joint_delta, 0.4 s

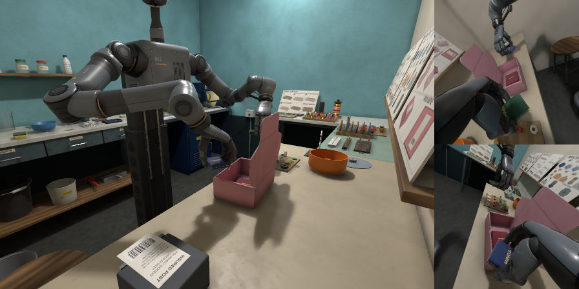R joints 23 56 -28 110 82 -66 -26, 522 -183 961, -10 5 -99, 44 90 0, 50, tips 17 13 123, 27 80 125, 6 80 124, -15 79 121. L joints 14 49 -17 120 72 -75 -24, 496 178 985, -4 -2 -100, -43 90 0, 40, tips 17 -18 123, 26 -75 125, 6 -74 125, -15 -73 121. Torso joints 745. Base. Camera 902 -669 1204, -58 76 -30, 80 61 -1

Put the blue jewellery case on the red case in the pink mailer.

R665349394327537418323485t501519497i499488498m500496500r500497500 L510493487500497500498485t501481496i499510498m500506499r500503499 B500500500
